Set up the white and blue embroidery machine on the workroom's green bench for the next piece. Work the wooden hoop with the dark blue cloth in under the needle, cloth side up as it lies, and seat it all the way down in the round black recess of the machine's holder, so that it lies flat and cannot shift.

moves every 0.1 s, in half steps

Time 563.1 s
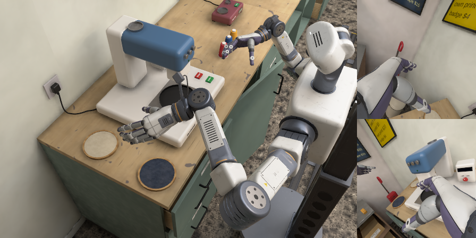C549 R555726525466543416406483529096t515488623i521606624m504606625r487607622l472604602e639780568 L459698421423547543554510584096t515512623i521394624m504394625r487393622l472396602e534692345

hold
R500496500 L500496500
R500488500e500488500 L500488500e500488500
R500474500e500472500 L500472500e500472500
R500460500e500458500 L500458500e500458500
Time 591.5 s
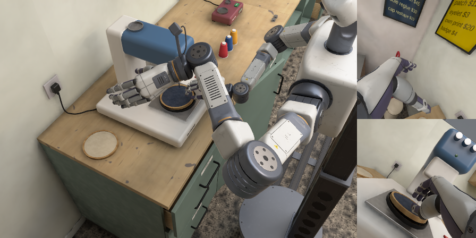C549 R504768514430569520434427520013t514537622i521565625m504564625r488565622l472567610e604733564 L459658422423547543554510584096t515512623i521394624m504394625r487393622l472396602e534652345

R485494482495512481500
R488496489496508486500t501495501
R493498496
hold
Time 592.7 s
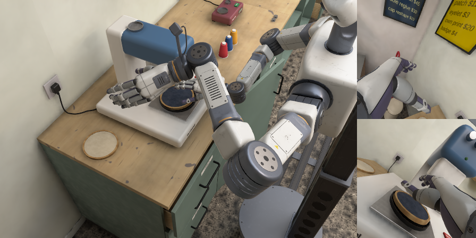C549 R502767512438576522429434526040t567566604i525623614m504620626r484606622l467587608e599734561 L459658422423547544554510584096t515512623i521394624m504394625r487393622l472396602e534652345

Rt487528478i501511489m501523483l496526481
Rt495510490i499500500m500510491l499511490
Rt498494505i493478517m499484508r500496502l500503496
Rt495479513i490447528m499436511r502460517l501484511
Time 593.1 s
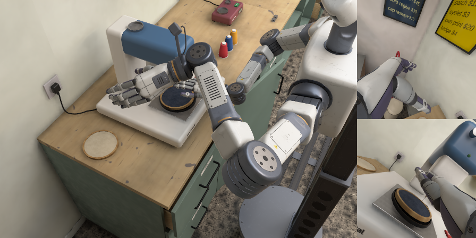C549 R503769511439576522428436526020t559601576i525635606m504638616r483638605l460621587e599734561 L459658422424548543554510584096t515512623i521394624m504394625r487393622l472396602e534652345

Rt483465513i492419520m501408479r505416501l509441513
Rt471457503i497430507m503425454r506415463l516422483
Rt472462494i501459497m503465456r505444450l513440461
Rt481475495i501488497m501493480l510477461
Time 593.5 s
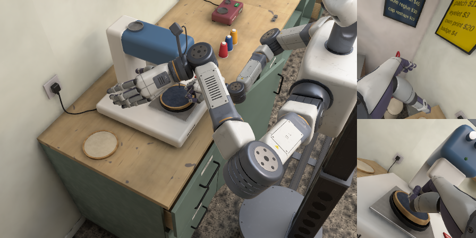C549 R502767512438575522429434526000t537563587i517555627m506546588r489546592l471547589e599734561 L459658422423547544554510584096t515512623i521394624m504394625r487393622l472396602e534652345

Rt490489496m500498493r501498488
Ri499501501m500500495r500500494
R497502501t497498498i500498500l501500498
R488504500e490496497
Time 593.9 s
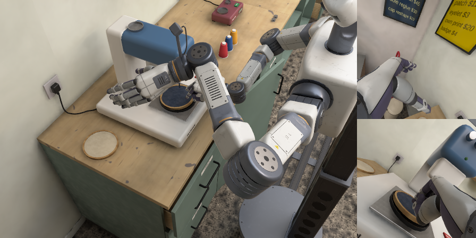C549 R502767512438575522429434526000t522546582i517551625m506543575r490540568l477539560e599734561 L459658422423547544554510584096t515512623i521394624m504394625r487393622l472396602e534652345

R474508501e483494490
R460512502e477496484
R451518504e472500480
R447520504e472502477
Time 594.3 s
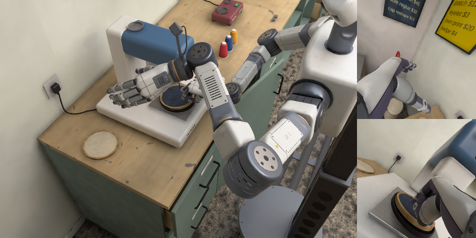C549 R496770512438576522429434526000t521544581i517548624m506544574r490540567l478539559e595733558 L459658422423547543554510584096t515512623i521394624m504394625r487393622l472396602e534652345

R457522503e478502478
R476526502e488506481
R493528500
R500526500
